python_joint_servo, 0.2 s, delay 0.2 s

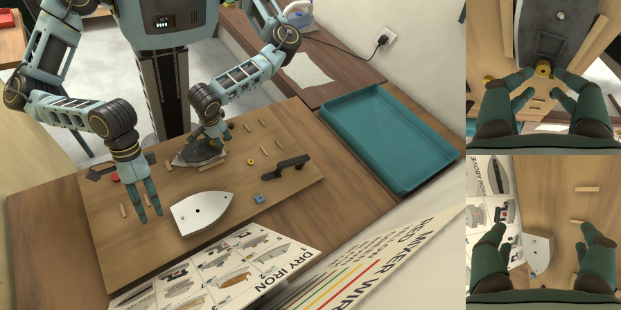R joints 30 45 -28 112 -140 92 34, 534 -269 934, 43 -3 -90, -90 -2 -43, 112, tips 19 -64 131, 19 64 131, -19 64 131, -19 -64 131. L joints 76 7 -94 86 -102 99 -85, 399 8 875, -8 27 -96, -96 -26 1, 28, tips 19 22 131, 19 -22 131, -19 -22 131, -19 22 131. Torso joints 711. Base. Camera 803 -249 1507, -42 36 -83, 49 86 13
right.servo_j([0.528, 0.790, -0.496, 1.951, -2.445, 1.598, 0.596])
right.gripper.move(0.112)
right.move_thumb(0.019, -0.064, 0.131)
right.move_index(0.019, 0.064, 0.131)
right.move_middle(-0.019, 0.064, 0.131)
right.move_ring(-0.019, -0.064, 0.131)
left.servo_j([1.327, 0.120, -1.649, 1.497, -1.772, 1.736, -1.475])
left.gripper.move(0.028)
left.move_thumb(0.019, 0.022, 0.131)
left.move_index(0.019, -0.022, 0.131)
left.move_middle(-0.019, -0.022, 0.131)
left.move_ring(-0.019, 0.022, 0.131)
torso.move(0.711)
base.move(0.000, 0.000, 0.000)

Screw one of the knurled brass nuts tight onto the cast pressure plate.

right.gripper.move(0.111)
left.servo_j([1.220, 0.202, -1.499, 1.458, -1.654, 1.681, -0.523])
left.move_middle(-0.019, -0.021, 0.131)
left.move_ring(-0.019, 0.021, 0.131)
